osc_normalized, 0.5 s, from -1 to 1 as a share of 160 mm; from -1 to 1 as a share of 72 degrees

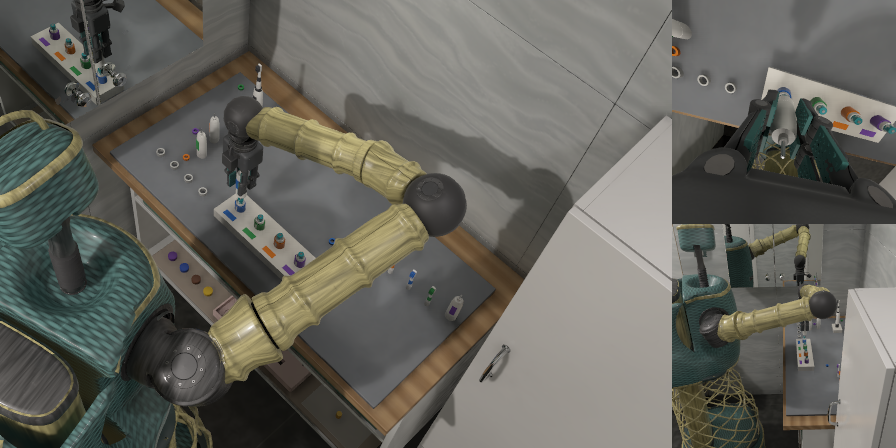R 590 -6 154, 1 0 -100, -29 -96 0, 24. Base. Camera -406 -568 1688, 54 17 -82, 47 -88 13

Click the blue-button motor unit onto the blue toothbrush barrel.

[-0.002, 0.005, -0.061, -0.005, 0.000, 0.005, 1.00, 0.000, 0.000, 0.000]
